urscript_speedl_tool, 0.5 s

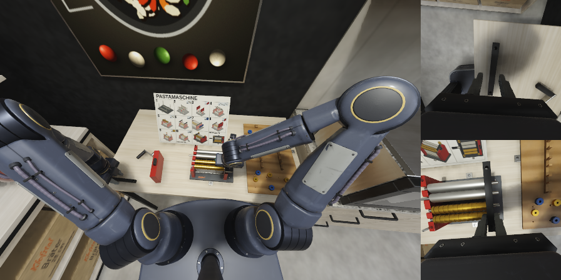R 79 612 284, 2 97 26, 100 0 -8, 15. L -471 700 250, 0 100 0, 10 0 100, 36. Base. Head -3 55. Camera 1595, 0 82 57, 100 0 0

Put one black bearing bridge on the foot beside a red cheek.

speedl(in_tool([-0.006, -0.001, 0.023, 0.00, 0.00, 0.00]), a=5) # right
rq_move(255) # right
speedl(in_tool([0.000, 0.000, 0.000, 0.00, 0.00, 0.00]), a=5) # left
rq_move(171) # left
set_base([0.000, 0.000, 0.000])
set_head([0.00, 0.00])
